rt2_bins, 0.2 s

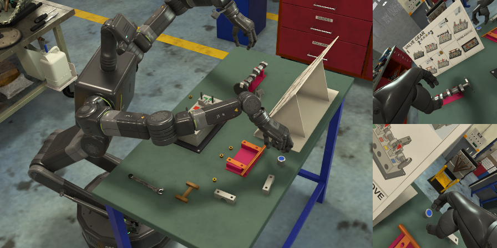R 753 -166 927, -1 -2 -100, 100 -9 -1, 41, tips 15 19 124, 24 75 125, 6 75 125, -10 40 66, -22 39 59. L 568 284 1062, 0 0 -100, -97 24 0, 35, tips 14 -22 124, 24 -71 125, 7 -72 125, -10 -40 66, -21 -39 60. Camera 797 -1372 2119, -22 71 -67, 97 23 -7

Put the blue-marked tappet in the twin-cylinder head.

0 142 124 119 130 129 129 147 128 128 128 128 128 128 128 128 128 128 128 128 128 128 128 128 128 128 128 128 128 162 128 128 128 128 128 128 128 128 128 128 128 128 128 128 128
